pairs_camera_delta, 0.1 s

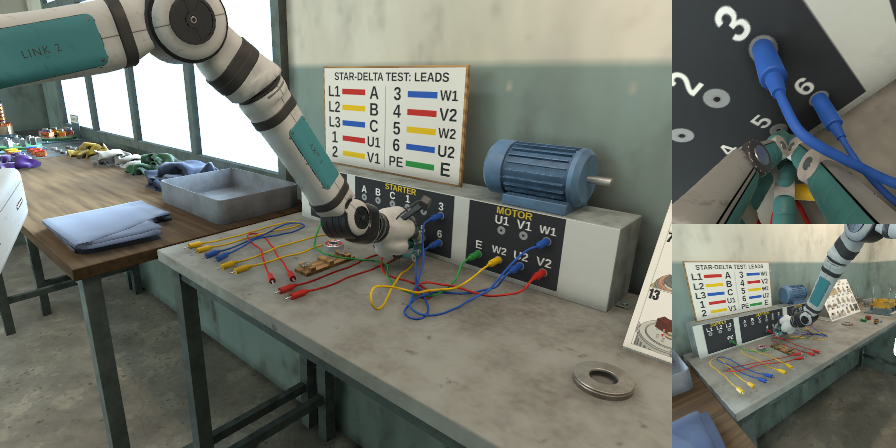R 175 33 1066, 63 17 76, -37 92 10, 6, tips 0 -2 148, 3 6 148, 7 13 145, -9 13 144, -5 4 149. Camera 403, -1 -95 -31

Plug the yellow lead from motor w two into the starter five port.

position x=+4 y=-1 z=+3 grip=+43 thumb thumb_x=+0 thumb_y=+42 thumb_z=-40 index index_x=-51 index_y=+10 index_z=-63 middle middle_x=-25 middle_y=-38 middle_z=-49 ring ring_x=+25 ring_y=-36 ring_z=-46 little little_x=+54 little_y=+7 little_z=-65
